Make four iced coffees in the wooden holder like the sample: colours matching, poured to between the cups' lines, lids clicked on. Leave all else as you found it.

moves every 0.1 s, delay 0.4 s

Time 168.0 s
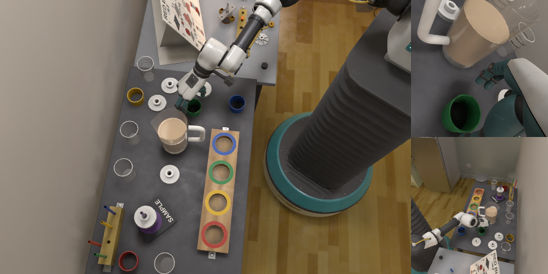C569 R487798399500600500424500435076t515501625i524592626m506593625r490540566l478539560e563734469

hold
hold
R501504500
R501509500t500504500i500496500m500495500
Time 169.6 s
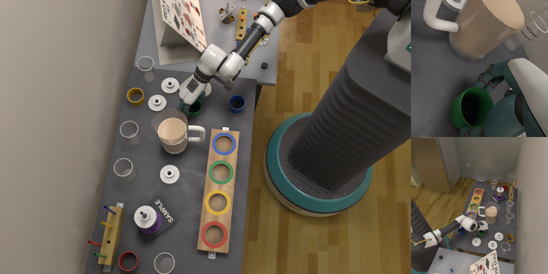C569 R487807400500600500424500435057t515510625i524582626m506581625r490540566l478539560e567740465

Rt500511499i500499499m500495499r500500498l501500498
R501495500t501515499i500497500m500493499r500500497
R501490500t501512499i499495500l501500497
R501480499t501512499i499493499m500492498r500500497
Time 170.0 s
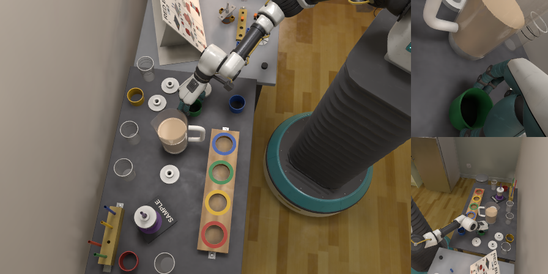C569 R487807400500600500424500435057t515508624i524578626m506581626r490540566l478539560e567740465

R502468498i499493499r500500497l501500497
R506461495
R512462491m500493499r500500497l500500498
R520467484l500500498
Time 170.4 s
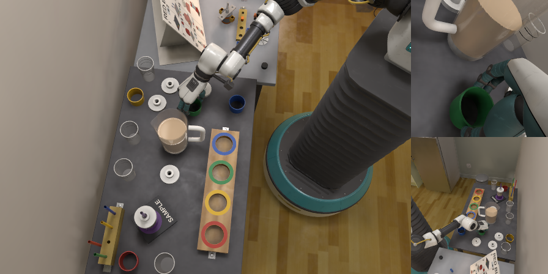C569 R487805400500600500424500435053t515512624i524580626m506580626r490540563l479539557e566739466

R530474477
R539480472t500513499r500501497l500501498
R547482472
R545483475
